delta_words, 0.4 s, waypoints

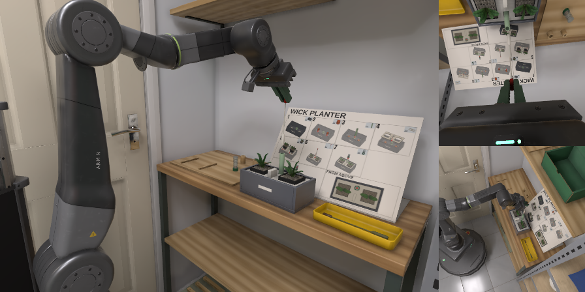R 198 43 790, 54 67 51, -69 -1 73, 8. Base. Camera 357, 0 24 97, 100 -1 0

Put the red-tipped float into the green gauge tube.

R right 1 down 96 near 1 tipaway 0 close 8 B500500500
